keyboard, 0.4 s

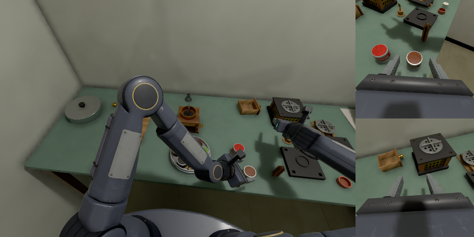R 482 590 482, 25 57 78, 95 0 -30, 57. L 269 633 273, 78 57 26, 31 0 -95, 72. Base. Head 7 49. Camera 719, 0 76 65, 100 0 0

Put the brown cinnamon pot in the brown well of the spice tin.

L> d8 f8 w1
